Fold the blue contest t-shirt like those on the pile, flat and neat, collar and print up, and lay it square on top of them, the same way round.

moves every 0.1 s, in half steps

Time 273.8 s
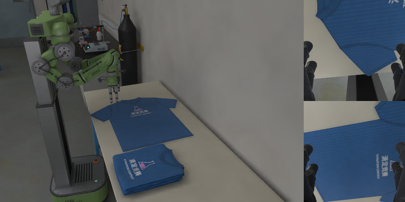C527 R432684625500600500478500598126t518426647i518574647m482574647r482426647e363649607 L426696695500600500522500402126t518574647i518426647m482426647r482574647e352654704

R498500501 L498500501
R513498490499508498500
R537496475498522495500
R552496465496530491500 L499498498
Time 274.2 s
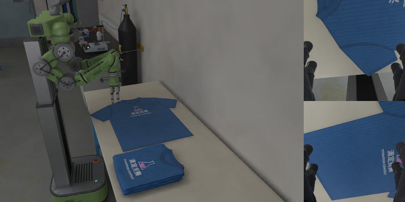C527 R438683622503600499489501599126t518426647i518574647m482574647r482426647e366650607 L426696696500600500522500402126t518574647i518426647m482426647r482574647e352654704

R559498465495532489500
R559498465496532491500
R558496463496532491500
R556494464495530489500
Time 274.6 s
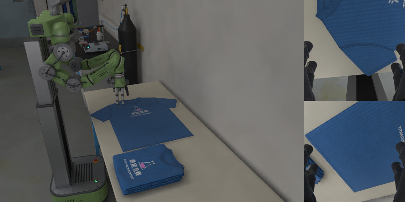C527 R451683614508600494513505599126t518426647i518574647m482574647r482426647e376653609 L426696695500600500522500402126t518574647i518426647m482426647r482574647e352654704

R554494465495530489500
R554496465497532488500e541504499
R556496464497532488500e539496498
R556494464495532489500e541494499
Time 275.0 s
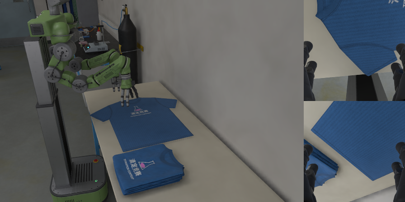C527 R464682605513598489537505593126t518426647i518574647m482574647r482426647e385654609 L426696695500600500522500402126t518574647i518426647m482426647r482574647e352654704

R555496466495530489500e543498498
R555496466495530489500
R557496466495532489500
R557496466497532488500
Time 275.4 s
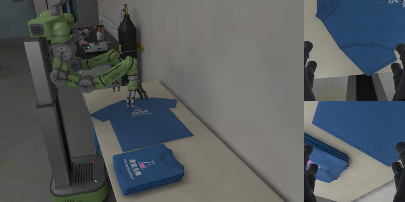C527 R477682597516597482559505581126t518426647i518574647m482574647r482426647e396654609 L426696695500600500522500402126t518574647i518426647m482426647r482574647e352654704

R556496464497530488500
R554496465496530491500
R555496466496532491500
R557496466495532489500
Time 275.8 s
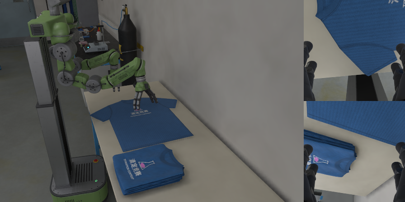C527 R490681589517595475577503564126t518426647i518574647m482574647r482426647e408654607 L426696695500600500522500402126t518574647i518426647m482426647r482574647e352654704

R557494466495530489500
R540496477496522491500
R516498491
hold
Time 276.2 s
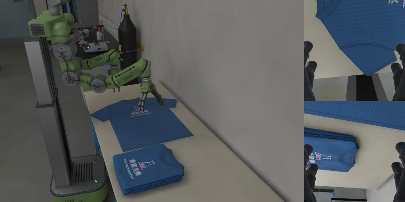C527 R498681584518594471584501554126t518426647i518574647m482574647r482426647e415653606 L426696695500600500522500402126t518574647i518426647m482426647r482574647e352654704

hold
hold
R497498503500500500500
B500499500
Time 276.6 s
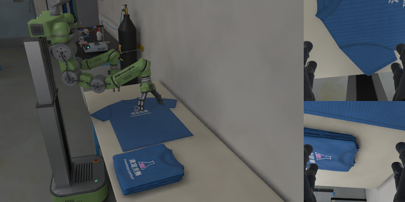C527 R497681585518594471584500554126t518426647i518574647m482574647r482426647e415653606 L426696695500600500522500402126t518574647i518426647m482426647r482574647e352654704

B502493503
B505482507
B508470512
B511460516
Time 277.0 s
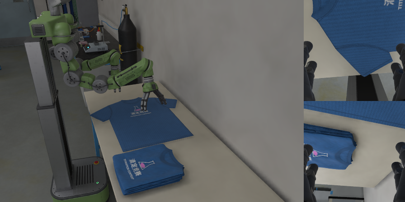C527 R503680582519594471583500556126t518426647i518574647m482574647r482426647e420653601 L429696690500600499524499403126t518574647i518426647m482426647r482574647e355654698

R504506485 B513453519
B515448521
B515446521
B515447521
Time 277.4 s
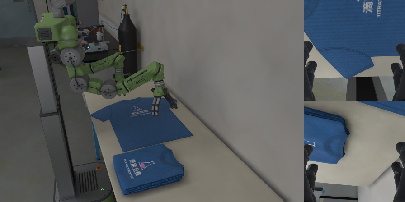C527 R518681571520594473580500561126t518426647i518574647m482574647r482426647e434653586 L438696675500600500530500404126t518574647i518426647m482426647r482574647e363654678

B513452519
B511459517
B509468513
B506478509
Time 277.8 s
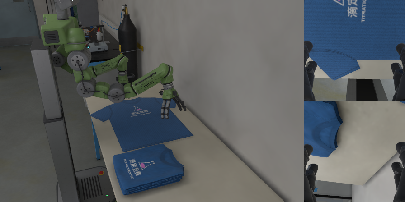C527 R532681562522594474576500565126t518426647i518574647m482574647r482426647e446653574 L446696662500600500535501406126t518574647i518426647m482426647r482574647e370654663

B503490504
hold
hold
hold
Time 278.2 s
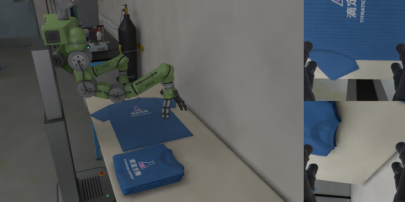C527 R532681564522594474576500565126t518426647i518574647m482574647r482426647e448653573 L446696663500600500535500406126t518574647i518426647m482426647r482574647e371654661

hold
hold
hold
hold
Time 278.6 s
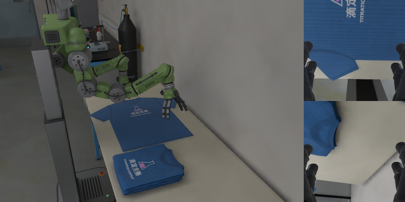C527 R533681563522594474576500565126t518426647i518574647m482574647r482426647e448653573 L446696662500600500535500406126t518574647i518426647m482426647r482574647e372654661

hold
hold
R499502512503504501500t500502500i500499500m500499500r500501500 L509500525500486500500t500498500i500502500m500502500r500498500
R502510519505506502500t500504501i500494502m500494502r500506502 L524502544500474500500t500496501i500507502m500507502r500493502
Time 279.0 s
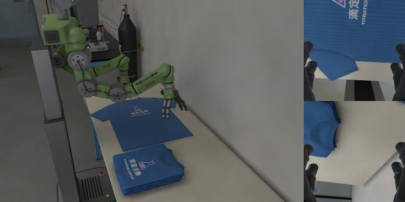C527 R533682564521594475577500564126t518427647i518573647m482573647r482427647e449653573 L448696666500600500542500409126t518573647i518427647m482427647r482573647e373654661

R507514521506506504500t500515505i500477506m500477506r500523506 L531504550500470500500t500484504i500523506m500523506r500477506
R508514523506506504500t500503500i500497500m500497500r500503500 L529504550500468500500t500496500i500503500m500503500r500497500
R506514524506508504500t500501499i500501498m500501498r500499498 L529504550502468499500t500499499i500499498m500499498r500501498
R504510523506508504500t500499497i500507496m500507496r500493496 L527502549501468497500t500503497i500494496m500494496r500506496
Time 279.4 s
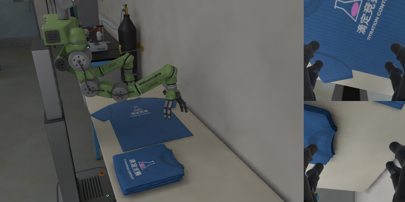C527 R535685569517596478580500559116t518433648i518566648m482566648r482434648e452652574 L455698676499600500562500422115t518566648i518435648m482435648r482565648e381655663

R503510521506506504500t500501499i500501498m500501498r500499498 L527502549501468497500t500499499i500499498m500499498r500501498
R503512521507506501500t500504499i500498499m500498499r500502499 L527502551502468499500t500496499i500502499m500502499r500498499
R505512520507508501500t500505499i500496499m500496499r500504499 L527502551502470499500t500494500i500504500m500504500r500496500
R505514522506508504500i500494500m500494500r500506500 L528502549500470500500i500504500m500504500r500496500
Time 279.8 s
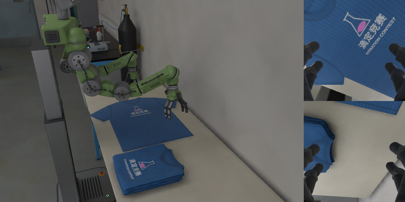C527 R536688573514597481583499556110t518438647i518564647m482564647r482436647e454651575 L461698686500600500577500436110t518562647i518437647m482437647r482563647e389656667

R505512522506506504500 L528504549500468500500t500497500i500504500m500504500r500496500
R505512522506506504500t500504500i500495500m500495500r500505500 L529504550501468497500t500496500i500504500m500504500r500496500
R505512520506506504500t500507500i500495500m500495500r500505500 L527502551501470497500t500493500i500504500m500504500r500496500
R503512521505506502500t500504501 L527502549502470499500t500496500i500505500m500505500r500495500
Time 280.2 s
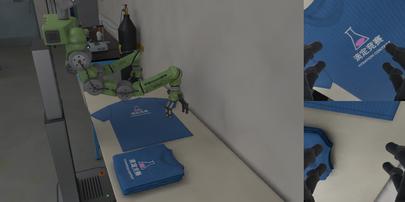C527 R538692579509598485586499551096t518444646i518557647m482557647r482443647e458650576 L469699699500600500591500459097t518555647i518442647m482442647r482558647e398656672

R503512521507508501500t500507500i500495500m500495500r500505500 L527502549502468499500t500494500i500505500m500505500r500495500
R505512520508508503500t500503500i500495500m500495500r500505500 L528502549502468499500t500498500i500507500m500507500r500493500
R505512522506506504500t500507500i500495500m500495500r500505500 L528502549501470497500t500493500i500505500m500505500r500495500
R505512522506506504500t500507500i500495500m500495500r500505500 L528502549501470497500t500493500i500505500m500505500r500495500
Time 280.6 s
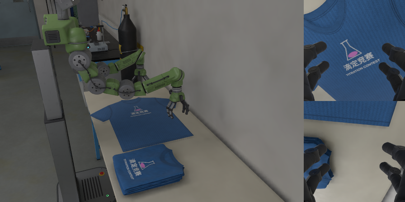C527 R539695584506599490589499546085t518451647i518552647m482552647r482448647e460650578 L476700709500600500598500482085t518550647i518449647m482449647r482551647e406655678

R505512520508508503500i500495500m500495500r500505500 L527502549500468500500t500493500i500505500m500505500r500495500
R503512521507508501500t500506500i500495500m500495500r500505500 L527502549502468499500t500494500i500505500m500505500r500495500
R503512521505506502500t500504500i500495500m500495500r500505500 L528502549501470497500i500505500m500505500r500495500
R505512522506506504500t500506500i500495500m500495500r500505500 L528502549501470497500t500494500i500505500m500505500r500495500
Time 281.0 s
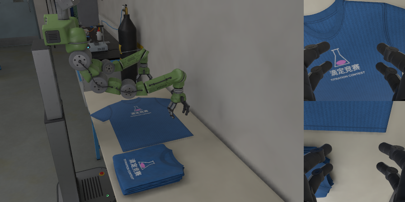C527 R541698588503600494591499541072t518458647i518546647m482546647r482454647e463649579 L483701720500600500600500506072t518542647i518454647m482454647r482546647e414652684

R505512522506508504500i500495500m500495500r500505500 L527500549502468499500i500505500m500505500r500495500
R505512520507508501500t500504500i500495500m500495500r500505500 L527502549502468499500t500496500i500505500m500505500r500495500
R505512520508506503500t500504500i500495500m500495500r500505500 L528502549501470497500t500496500i500505500m500505500r500495500
R504512518506506504500i500495500m500495500r500505500 L525500546501472497500i500505500m500505500r500495500
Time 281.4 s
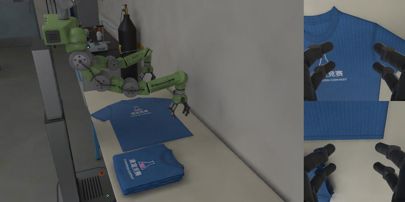C527 R542701593500600499593500536061t518463647i518540647m482540647r482460647e466648580 L489702731500600500596500530061t518537647i518460647m482460647r482540647e422647692

R500506511i500495500m500495500r500505500 L514498527502482499500i500505500m500505500r500495500
Rt500507499i500490499m500490499r500510499 L503498507t500494499i500508499m500508499r500492499
Rt500513498i500482497m500482497r500518497 Lt500488498i500516497m500516497r500484497
Rt500499500i500499500m500499500r500501500 L497496497499500498500t500501500i500501500m500501500r500499500
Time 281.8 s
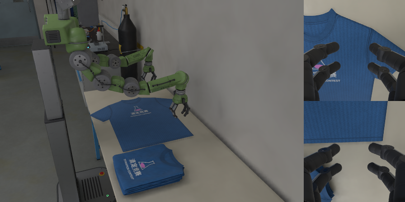C527 R543702594500600500594500535039t518473645i518527645m482527645r482473645e467647580 L491702734500600500594500535041t518528645i518471645m482471645r482529645e424645694

Ri500505501m500505501r500495501 Li500496501m500496501r500504501
hold
hold
hold
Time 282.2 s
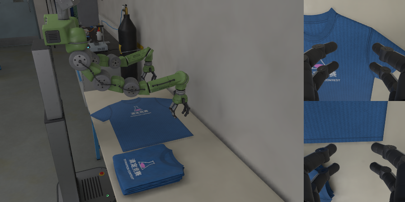C527 R543702594500600500594500535054t518465646i518535647m482535647r482465647e467647580 L491702734500600500594500535054t518535646i518465647m482465647r482535647e424645694

L495498498
R495496498
hold
hold
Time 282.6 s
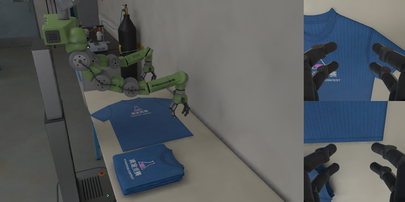C527 R542702594500600500594500535054t518465646i518535647m482535647r482465647e466647580 L491702734500600500594500535055t518535646i518465647m482465647r482535647e424645694

L497498499
hold
R497502499 L497502499
R497512499e503510501 L497512499e504512500
R497526499e503526501 L497526499e504528500
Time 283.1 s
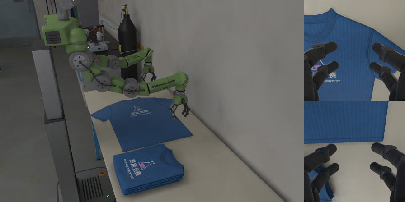C527 R542704594500600500594500535054t518465646i518535647m482535647r482465647e466648580 L491705734500600500594500535055t518535646i518465647m482465647r482535647e424646694

R497540499e503538501 L497540499e503538501
R497550499e503542501 L497548499e503540501
R497548499e503542501 L497548499e503540501
R497542499e503540501 L497544499e503540501
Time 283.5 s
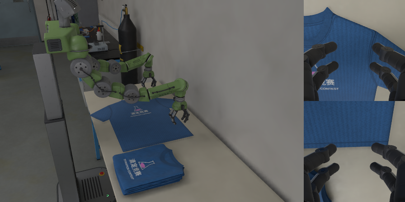C527 R542715594500600500594500535054t518465646i518535647m482535647r482465647e466658580 L491715734500600500594500535055t518535646i518465647m482465647r482535647e424655694

R497540499e503540501 L497540499e503540501
R497542499e503540501 L497540497e503542501
R497540499e503540501 L497540497e504542500
R497540499e503540501 L497542499e504540500
